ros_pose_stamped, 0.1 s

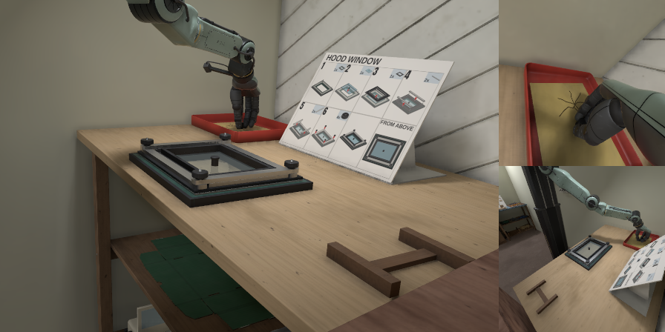R 722 411 32, 0 0 -100, 67 74 0, 8, tips 19 40 148, 27 67 150, 5 67 150, -16 61 146. Base. Camera 41 -880 283, 47 84 -26, 88 -48 5
pose: {position: {x: 0.7224, y: 0.4107, z: 0.0321}, orientation: {x: -0.361, y: -0.933, z: 0.000, w: 0.001}}
gripper: {position: 0.0076}
thumb: {thumb_x: 0.0193, thumb_y: 0.0402, thumb_z: 0.1482}
index: {index_x: 0.0269, index_y: 0.0672, index_z: 0.1502}
middle: {middle_x: 0.0048, middle_y: 0.0667, middle_z: 0.1500}
ring: {ring_x: -0.0162, ring_y: 0.0609, ring_z: 0.1459}
base: {forward: 0.0000, left: 0.0000, turn_left: 0.000}

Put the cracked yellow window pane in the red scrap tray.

pose: {position: {x: 0.7221, y: 0.4099, z: 0.0241}, orientation: {x: -0.362, y: -0.932, z: -0.002, w: 0.000}}
gripper: {position: 0.0000}
thumb: {thumb_x: 0.0203, thumb_y: 0.0491, thumb_z: 0.1460}
index: {index_x: 0.0264, index_y: 0.0602, index_z: 0.1477}
middle: {middle_x: 0.0051, middle_y: 0.0640, middle_z: 0.1490}
ring: {ring_x: -0.0162, ring_y: 0.0613, ring_z: 0.1459}
base: {forward: 0.0001, left: 0.0000, turn_left: 0.000}
